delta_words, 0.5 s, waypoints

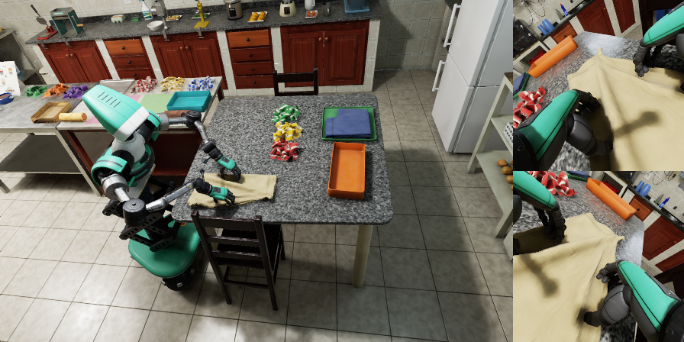R -345 1309 1207, -1 99 14, 100 0 3, 69, tips 15 4 125, 21 89 125, 4 88 125, -13 88 122, -27 88 110. L -321 1303 1365, -3 99 -13, -95 1 30, 69, tips 15 -6 124, 21 -89 126, 3 -89 125, -12 -87 121, -28 -89 109. Base. Camera 2109, -9 68 73, 99 13 0

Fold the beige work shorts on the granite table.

R left 1 down 6 tipaway 0 close 56t502533496i499475498m500480498r500481500l500483500 L right 1 down 8 near 1 close 40t501476498i499518499m501514499r500514500l500514500 B500500500
